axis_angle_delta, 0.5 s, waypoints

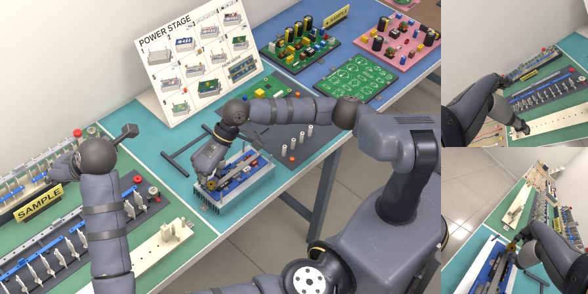R 530 71 83, 0 0 -100, -5 100 0, 9, tips 17 30 124, 16 63 126, 7 45 63, -10 43 56, -22 42 51. L 540 421 353, 0 0 -100, -99 -17 0, 96, tips 15 12 123, 21 -106 124, 4 -106 125, -13 -107 122, -28 -104 102. Base. Camera -208 688 1333, 49 -44 -75, -65 -76 1

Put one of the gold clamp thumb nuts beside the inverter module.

right position: 0.0 -0.1 -0.2; rotation: -0.01 0.00 -1.00 22.0; gripper: 0.0; thumb: 0.1 1.7 -0.5; index: 0.2 -1.7 -0.6; middle: 0.0 -0.1 0.0; ring: 0.0 0.0 0.0; little: 0.0 0.0 0.0
left position: 0.0 0.0 0.0
base: 0.0 0.0 0.0
